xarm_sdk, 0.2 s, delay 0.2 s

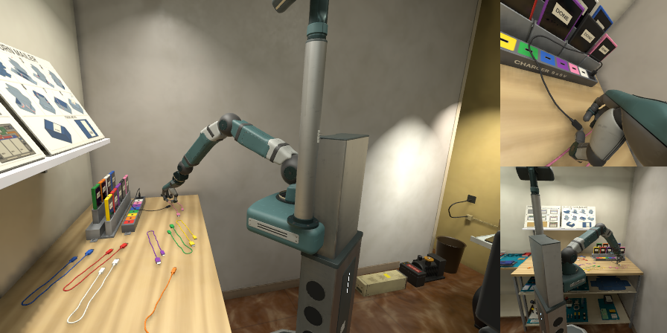R 756 71 33, 0 -5 -100, 99 15 -1, 12, tips 18 28 106, 18 66 108, 6 43 74. Base. Camera -344 781 501, 61 -77 -20, -78 -62 3
arm.set_servo_cartesian([755.6, 71.4, 33.4, -179.7, 2.8, 98.7])
arm.set_gripper_position(102)
arm.move_thumb(17.5, 28.2, 106.2)
arm.move_index(17.8, 66.3, 107.6)
arm.move_middle(6.3, 43.2, 74.4)
base.move(0.0, 0.0, 0.0)

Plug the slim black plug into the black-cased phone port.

arm.set_servo_cartesian([755.5, 70.5, 23.8, -180.0, 3.0, 98.6])
arm.set_gripper_position(104)
arm.move_thumb(17.5, 27.9, 106.3)
arm.move_index(17.8, 66.4, 107.6)
arm.move_middle(6.3, 43.2, 74.5)
